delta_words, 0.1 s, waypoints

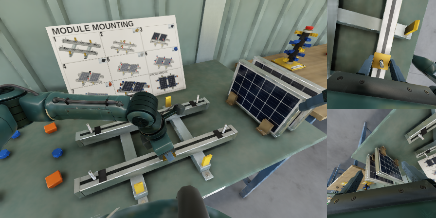R 409 249 269, 9 86 50, -99 1 14, 110. L 11 423 262, 27 96 11, 37 0 -93, 46. Base. Head 8 43. Camera 508, 0 68 73, 100 0 0

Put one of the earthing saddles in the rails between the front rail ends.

R right 0 tipaway 0 L down 7 tipaway 0 close 10 B500500500 E499500
